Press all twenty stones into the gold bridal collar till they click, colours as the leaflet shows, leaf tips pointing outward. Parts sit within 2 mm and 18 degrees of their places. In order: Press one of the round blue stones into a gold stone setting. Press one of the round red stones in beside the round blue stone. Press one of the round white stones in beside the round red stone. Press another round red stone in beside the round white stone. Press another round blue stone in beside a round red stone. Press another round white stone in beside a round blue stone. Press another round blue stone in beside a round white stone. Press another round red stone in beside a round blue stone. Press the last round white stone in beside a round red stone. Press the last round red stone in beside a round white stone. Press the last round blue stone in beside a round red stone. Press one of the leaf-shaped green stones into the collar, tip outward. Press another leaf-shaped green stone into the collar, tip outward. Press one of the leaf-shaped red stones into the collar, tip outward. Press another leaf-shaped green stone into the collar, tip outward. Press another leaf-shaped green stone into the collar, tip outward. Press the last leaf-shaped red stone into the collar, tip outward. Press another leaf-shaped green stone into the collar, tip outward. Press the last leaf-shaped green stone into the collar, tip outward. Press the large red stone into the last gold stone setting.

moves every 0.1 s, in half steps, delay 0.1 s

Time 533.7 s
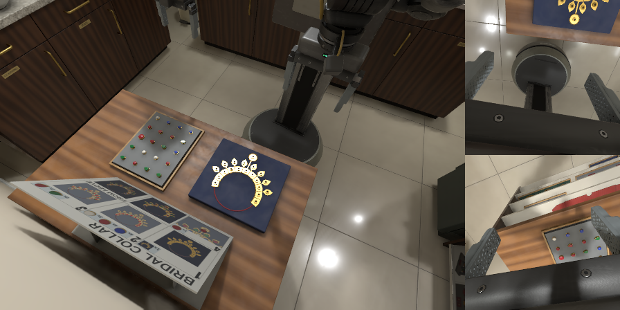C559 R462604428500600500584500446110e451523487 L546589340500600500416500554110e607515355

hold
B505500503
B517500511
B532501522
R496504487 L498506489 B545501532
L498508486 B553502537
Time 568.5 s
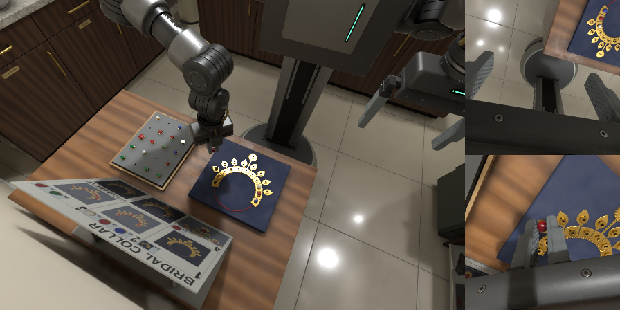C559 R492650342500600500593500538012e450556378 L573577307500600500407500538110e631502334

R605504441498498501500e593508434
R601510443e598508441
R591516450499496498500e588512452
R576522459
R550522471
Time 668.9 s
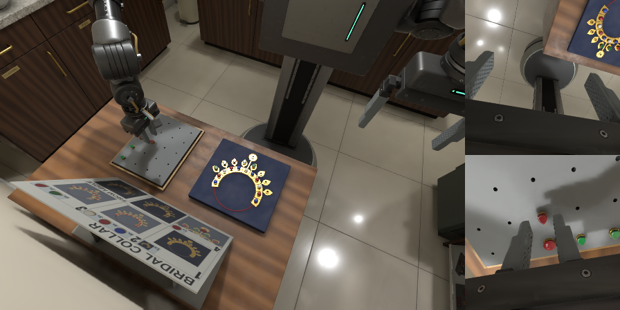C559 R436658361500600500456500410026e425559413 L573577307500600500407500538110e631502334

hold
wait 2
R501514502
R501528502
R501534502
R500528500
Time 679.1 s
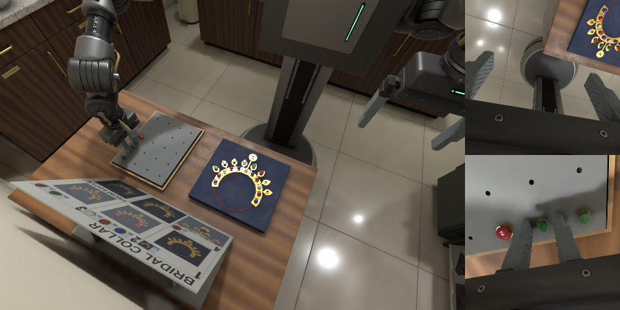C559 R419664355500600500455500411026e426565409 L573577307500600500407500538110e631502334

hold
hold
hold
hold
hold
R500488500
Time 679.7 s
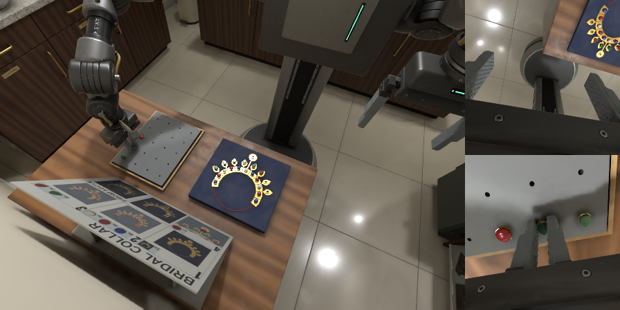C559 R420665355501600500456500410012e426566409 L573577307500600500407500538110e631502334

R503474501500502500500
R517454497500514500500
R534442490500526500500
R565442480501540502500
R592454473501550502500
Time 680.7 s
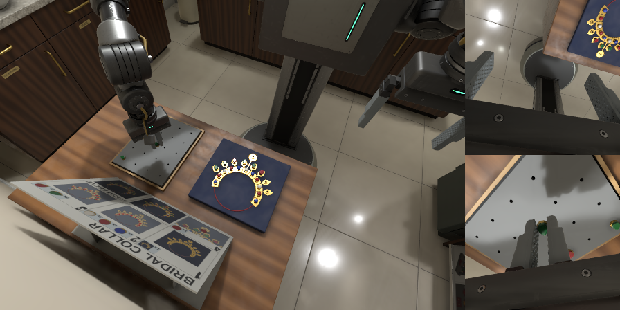C559 R448650347499600500413500450012e431558401 L573577307500600500407500538110e631502334

R608500470500574500500e544490439
R606500469500574500500e551494435
R604500470500574500500e554504435
R604500470500576500500e558500438
R606500469499576498500e568494436
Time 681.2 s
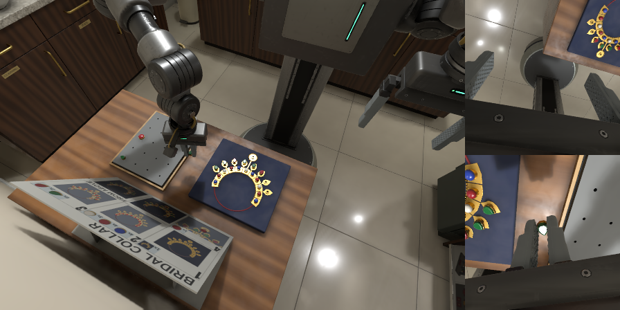C559 R475650339500600500401500512012e443557385 L573577307500600500407500538110e631502334

R607498468499576498500e570496439
R610498469500574500500e578498439
R610500469500572500500e583498441
R614502466500570500500e591500443
R612506468500566500500e590512448
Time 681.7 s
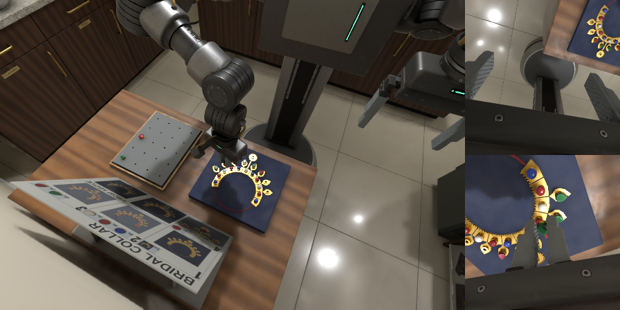C559 R502650331500600500428500569012e461556369 L573577307500600500407500538110e631502334

R612512467500562500500e600506452
R600516471500552500500e589510461
R586520475497542499500e580516469
R557524485497528499500e549526481
R528522492499516498500
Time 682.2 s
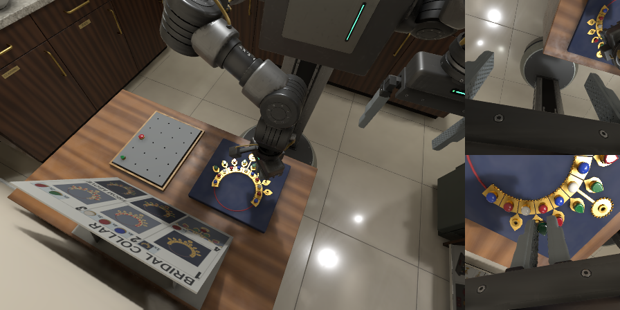C559 R527653324500600500468499595012e484559358 L574577307500600500407500538110e631502334

R510514496500508500500
hold
hold
hold
R498514504
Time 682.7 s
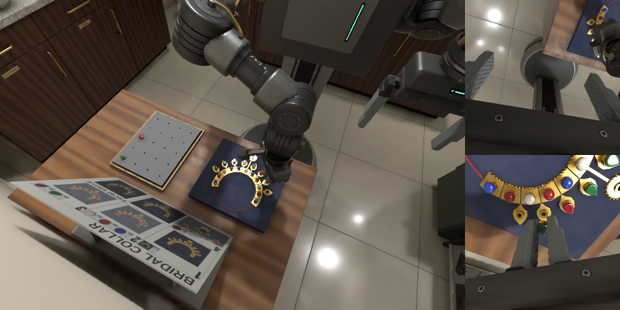C559 R531656322500600500476500597012e488562357 L573577307500600500407500538110e631502334

R496526505
R498530504
R498522501
R501520502
R501518502
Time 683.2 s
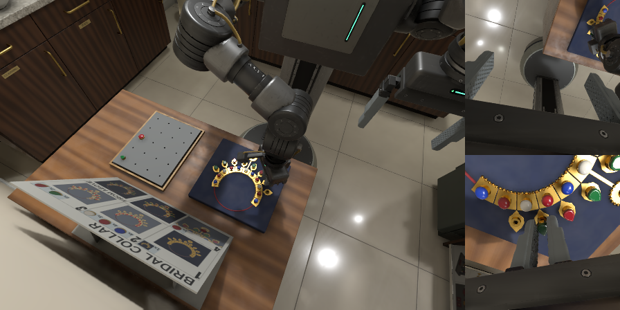C559 R531661323500600500476500597012e487565356 L573577307500600500407500538110e631502334

R501518502
R501520502
R501520502
R501518502502500499500
R501508502
R501500502
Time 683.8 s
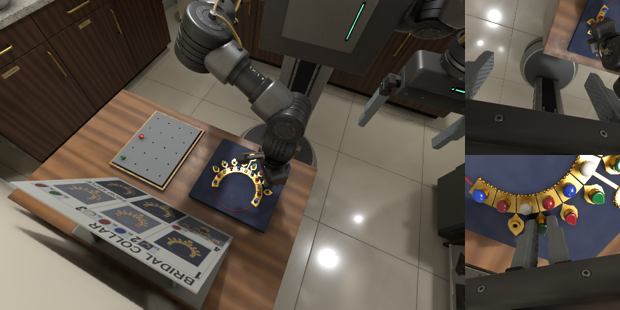C559 R531663323500600499476501597012e488567356 L574577307500600500407500538110e631502334

R502498503
hold
hold
R501498502500500500510
R501498502500500500508
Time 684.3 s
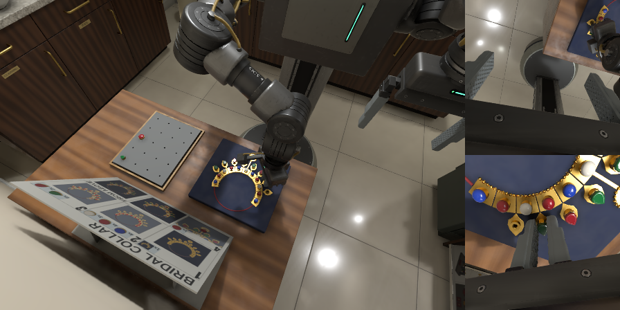C559 R531663323500600500476500597012e487567356 L573577306500600500407500538110e631502334

hold
hold
R500498500
R500488500
R497476502502498499500
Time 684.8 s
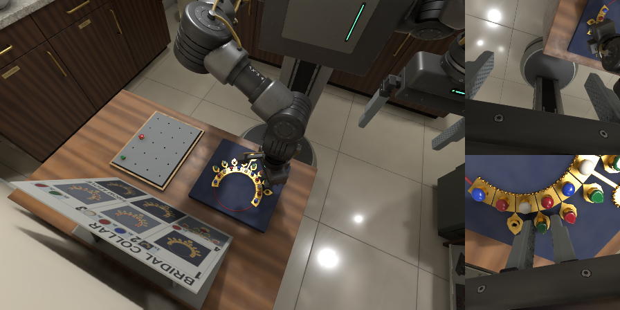C559 R531662323500600500476500597020e487567356 L573577307500600500407500538110e631502334

R477462505500488500503
R451456509500476500506
R420460515500460500500
R398472519502448499500
R383484521502440499500e414464544
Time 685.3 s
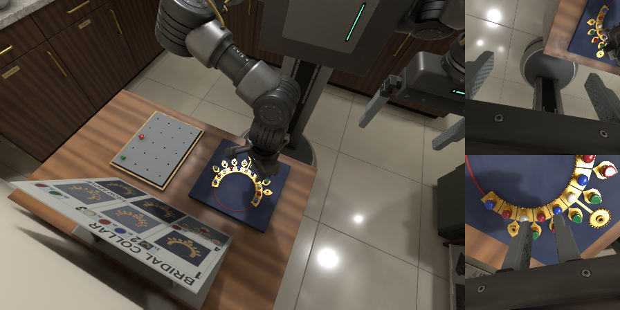C559 R520653325500600500457500590026e479559360 L574577307500600500407500538110e631502334

R383492521500436500500e423464546
R385496523500430500500e428470547
R386498522500428500500
R388498521500426500500
R391500521500426500500
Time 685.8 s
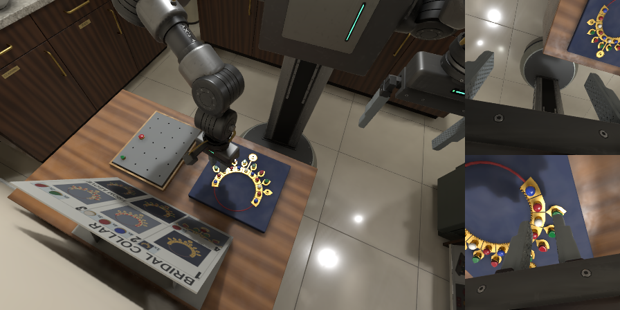C559 R491651330500600500415500552026e460552371 L574577307500600500407500538110e631502334

R391500519501426502500e441500549
R393500518500426500500e441516549
R394500519500426500500e443514552
R391500521500424500500e449512551
R390500520500424500500e454512550
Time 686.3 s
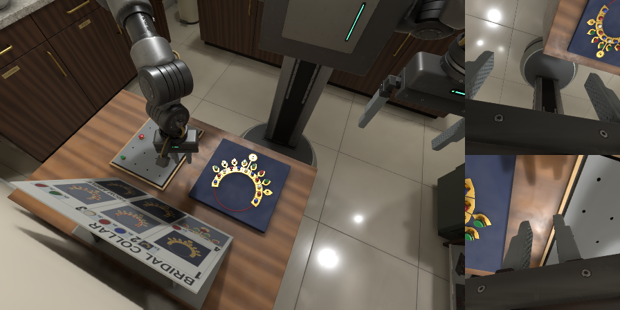C559 R464652335500600500400500491026e445552384 L573577307500600500407500538110e631502334

R388500521500424500500e457518548
R388500521498426501500e460522546
R385502520498430501500e468518539
R385506520501434502500e476522529
R385510520501438502500e482520523
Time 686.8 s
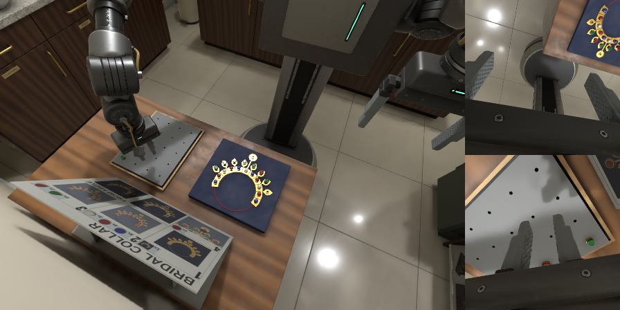C559 R436652340501600500425500434026e434556396 L573577307500600500407500538110e631502334

R398516519500448500500
R414522517500458500500
R443524510501470502500
R470522505499482503500
R491514501
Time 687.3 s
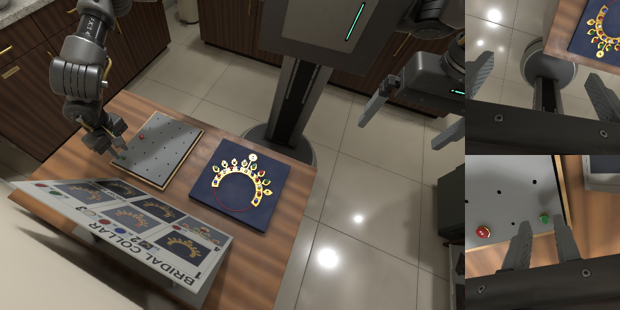C559 R415657344500600500454501411026e432561398 L573577307500600500407500538110e631502334

hold
R500500500500500500500
hold
hold
R501514502
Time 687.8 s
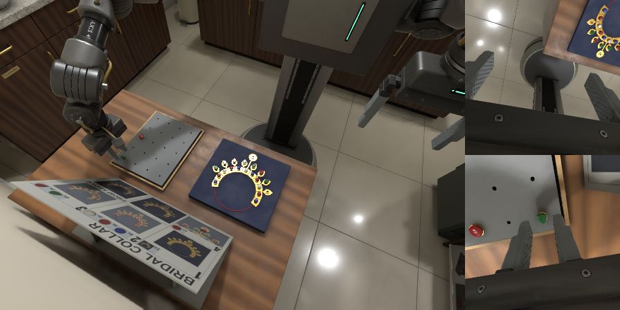C559 R414658344500600500456500410026e432562398 L573577307500600500407500538110e631502334

R501526502
R499532503
R500526500
R501520502
R500510500500500500474
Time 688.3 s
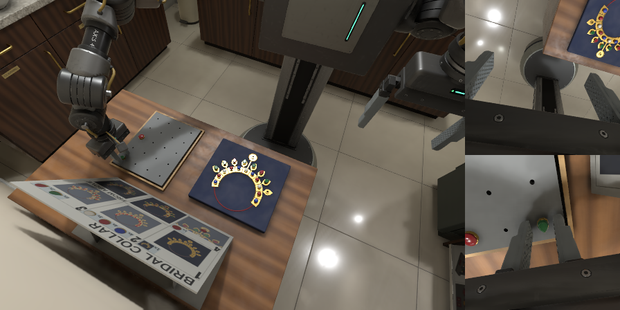C559 R414664345500600500456500410026e432565397 L573577307500600500407500538110e631502334

hold
hold
hold
R500498500
R500488500
R503474501500502500500
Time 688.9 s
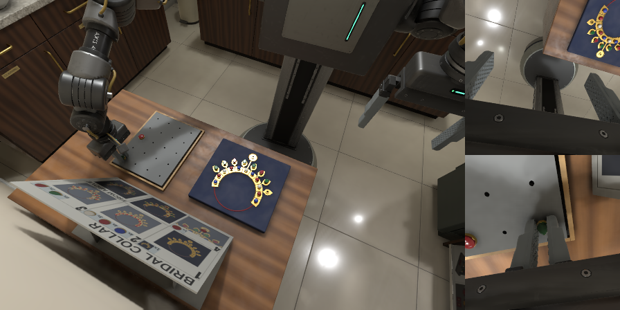C559 R414665345500600500456500410012e432566397 L573577307500600500407500538110e631502334

R517454497500512500500
R535440492500526500500
R567442482500544500500
R593456475500556500500
R610472471500564500500
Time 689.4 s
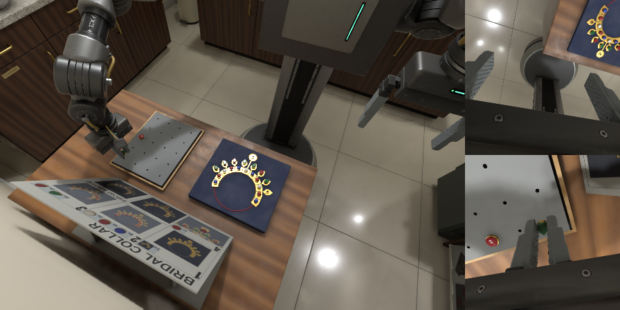C559 R420654343500600500441500419012e432560399 L573577307500600500407500538110e631502334

R614482471500570500500
R612492472500574500500e522502467
R608496472500574500500e529494460
R602500474501574497500e533492458
R602498474499576498500e538492455
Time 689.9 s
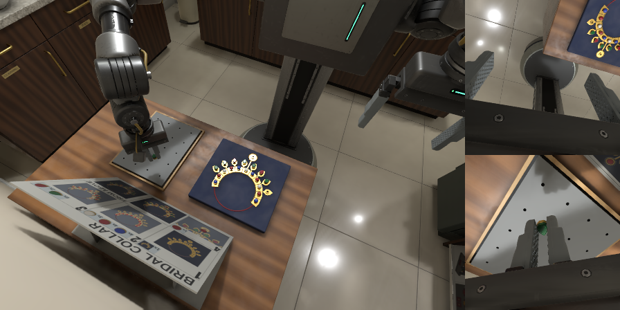C559 R448650336499600500406499466012e437559392 L573577307500600500407500538110e631502334

R598500476500576500500e543494452
R598500476500574500500e542498455
R596500475500574500500e547492454
R596500475499576498500e552500451
R597498474500574500500e555504452
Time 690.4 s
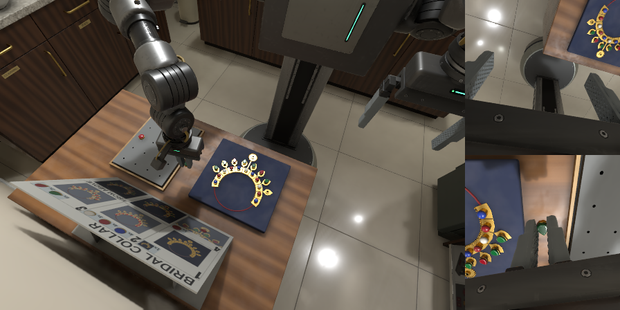C559 R472650330500600500404500529012e447558380 L573577307500600500407500538110e631502334

R598500476500574500500e562498452
R600500475500574500500e566500451
R602498474500576500500e572498453
R606502473500576500500e579500453
R610502471499574498500e584504454
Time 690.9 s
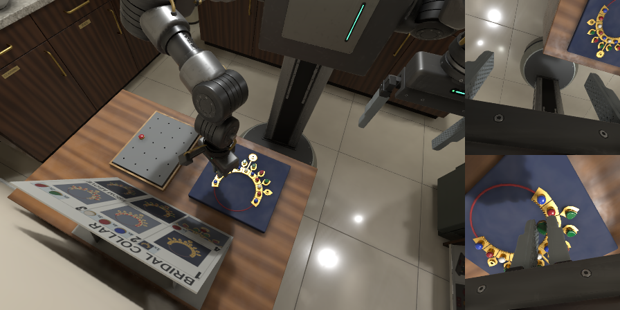C559 R497650323500600500441500581012e463558368 L573577307500600500407500538110e631502334

R611504470499570498500e591504457
R610510471500566500500e593512460
R600516475500556500500e587522466
R584520480500544500500
R555524487498530501500
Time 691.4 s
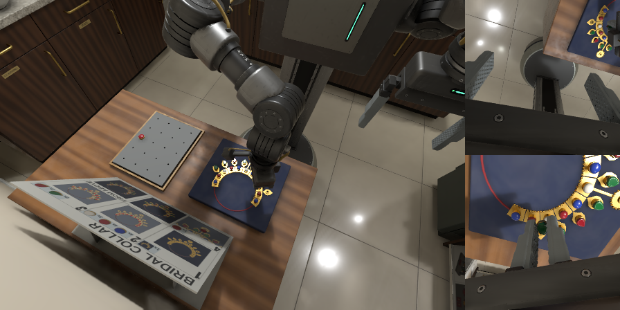C559 R524652316500600501495499600012e485560358 L574577307500600500407500538110e631502334

R530522491498518501500
R510514496499508498500
R503506501
hold
hold
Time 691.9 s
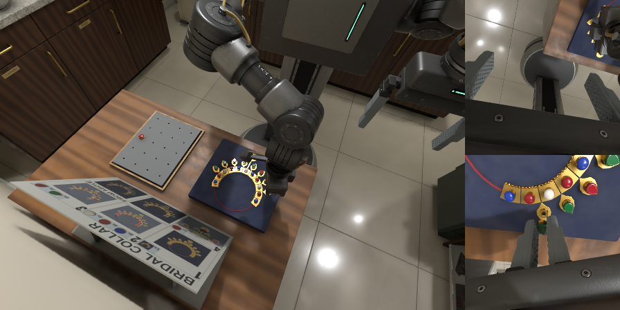C559 R532656314500600500511500599012e492565355 L573577307500600500407500538110e631502334

hold
R499512503
R499524503
R499528503
R501524502
